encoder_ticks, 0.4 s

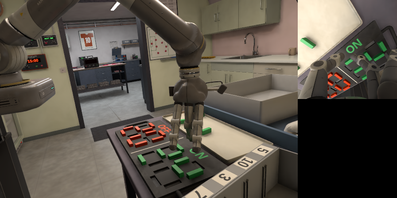R joints 8 51 -19 87 4 54 76, 629 -239 71, -2 -3 -100, -57 -82 4, 16, tips 0 -21 176, 30 124 158, 0 18 178, -30 125 157. Torso joints 841. Camera 398 -765 337, 19 95 -24, 97 -22 -11
2144,2624,1826,3037,2089,2660,2918,16,0,-21,176,30,124,158,0,18,178,-30,125,157,841

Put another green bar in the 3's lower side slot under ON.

2136,2640,1876,2989,2034,2676,2802,16,0,-20,176,30,124,158,0,18,178,-30,124,158,841
